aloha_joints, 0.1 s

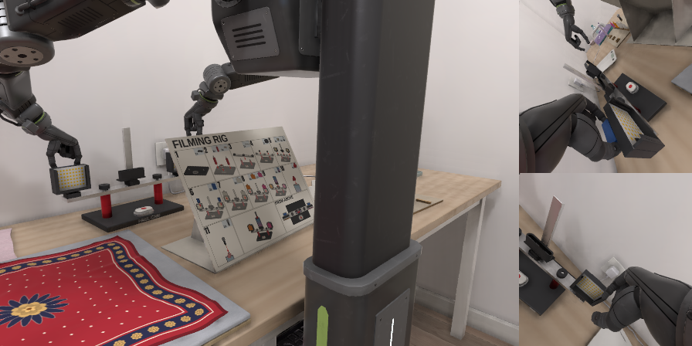R joints 75 36 -98 99 39 -60 72, 566 -98 226, 0 0 -100, 99 13 0, 14, tips 13 21 105, 12 58 106, 5 37 62, -8 34 56, -18 33 50. L joints 69 38 -92 47 130 -55 -98, 614 265 171, 17 1 -99, -11 99 -1, 22, tips 13 -16 105, 13 -62 105, 5 -38 53, -9 -35 47, -18 -36 43. Torso joints 873. Base. Camera -379 492 356, 72 -66 -22, -68 -74 1
[1.206, 0.668, -1.606, 0.824, 2.271, -0.960, -1.712, 0.27, 0.013, -0.016, 0.105, 0.013, -0.062, 0.105, 0.005, -0.038, 0.053, -0.009, -0.035, 0.047, -0.018, -0.036, 0.043, 1.316, 0.627, -1.707, 1.725, 0.682, -1.045, 1.261, 0.17, 0.013, 0.021, 0.105, 0.012, 0.058, 0.106, 0.005, 0.037, 0.062, -0.008, 0.034, 0.056, -0.018, 0.033, 0.050, 0.873, 0.000, 0.000, 0.000]

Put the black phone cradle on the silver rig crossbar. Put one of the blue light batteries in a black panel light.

[1.203, 0.667, -1.606, 0.824, 2.270, -0.958, -1.714, 0.28, 0.013, -0.015, 0.105, 0.013, -0.062, 0.106, 0.005, -0.038, 0.053, -0.009, -0.036, 0.047, -0.018, -0.036, 0.043, 1.316, 0.627, -1.707, 1.725, 0.682, -1.045, 1.261, 0.17, 0.013, 0.021, 0.105, 0.013, 0.058, 0.105, 0.005, 0.037, 0.062, -0.008, 0.033, 0.055, -0.018, 0.033, 0.050, 0.873, 0.000, 0.000, 0.000]
